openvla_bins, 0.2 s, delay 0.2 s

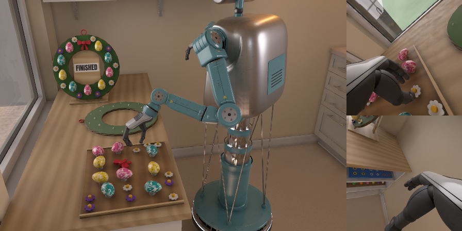R 130 -342 1851, 1 90 44, -77 -28 58, 96, tips 15 -12 123, 21 106 124, 4 106 125. L -159 110 1271, -3 90 43, 92 -15 37, 31, tips 15 -24 124, 24 -69 125, 6 -70 125. Base. Camera 719, -1 -90 -44

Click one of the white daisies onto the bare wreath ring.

128 128 128 128 128 128 255 128 128 128 128 128 128 128 128 128 128 133 130 128 128 128 57 128 127 128 128 130 128 128 130 128 128 128 128
